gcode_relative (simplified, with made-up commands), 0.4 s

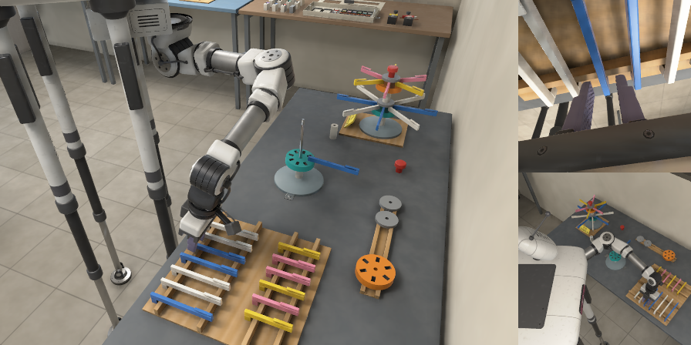R 205 -517 850, -20 17 -97, -62 -78 -1, 28. Base. Camera 186 -1162 1538, 21 76 -61, 96 -27 -1

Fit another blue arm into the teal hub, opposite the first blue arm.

G91 G1 X0.1 Y0.3 Z-4.8 A-0.1 B0.0 C0.0 S0.0
